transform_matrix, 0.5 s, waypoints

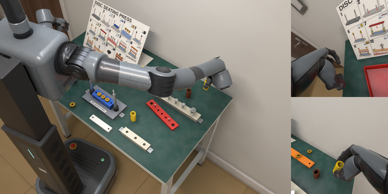R 479 -619 155, 5 34 -94, 99 -11 1, 20, tips 16 27 124, 25 63 125, 6 63 124, -14 43 56. L 490 259 144, 0 0 -100, -97 -26 0, 19, tips 17 -22 108, 26 -70 109, 6 -44 75, -13 -40 67. Base. Camera -485 -733 1222, 56 26 -79, 43 -90 0
right matrix: 0.104 0.993 0.047 0.479 0.933 -0.114 0.342 -0.619 0.346 0.008 -0.938 0.155; gripper: 0.020; thumb: 0.016 0.027 0.124; index: 0.025 0.063 0.125; middle: 0.006 0.063 0.124; ring: -0.014 0.043 0.056
left matrix: 0.255 -0.967 0.001 0.490 -0.967 -0.255 -0.002 0.259 0.003 0.000 -1.000 0.144; gripper: 0.019; thumb: 0.017 -0.022 0.108; index: 0.026 -0.070 0.109; middle: 0.006 -0.044 0.075; ring: -0.013 -0.040 0.067
base: 0.000 0.000 0.000

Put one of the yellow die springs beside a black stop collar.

right matrix: 0.103 0.994 0.047 0.479 0.932 -0.113 0.345 -0.619 0.348 0.008 -0.938 0.157; gripper: 0.005; thumb: 0.018 0.041 0.120; index: 0.024 0.054 0.122; middle: 0.006 0.059 0.122; ring: -0.013 0.043 0.056
left matrix: 0.256 -0.967 0.000 0.490 -0.967 -0.256 -0.001 0.259 0.001 0.000 -1.000 0.144; ring: -0.013 -0.040 0.066
base: -0.002 0.000 -0.001
